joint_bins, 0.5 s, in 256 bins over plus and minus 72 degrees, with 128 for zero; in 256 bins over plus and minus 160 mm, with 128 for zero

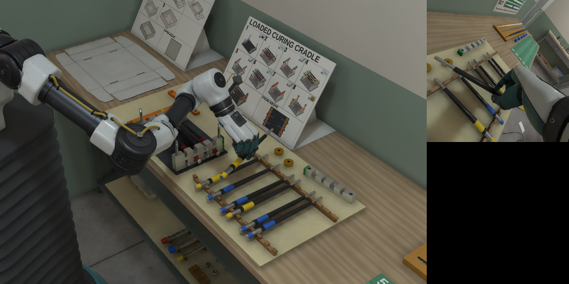R joints -3 63 100 26 -99 102, 350 -617 130, 0 0 -100, -12 -99 0, 2, tips 15 34 124, 16 59 125, 7 45 63, -10 42 56, -22 42 51. Torso joints 348. Base. Camera -828 -1203 1138, 70 41 -59, 50 -87 0

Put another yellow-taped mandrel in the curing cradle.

139 118 138 119 130 96 0 128 128 128 128 128 128 128 128 128 128 128 128 128 128 128 128 128 128 128
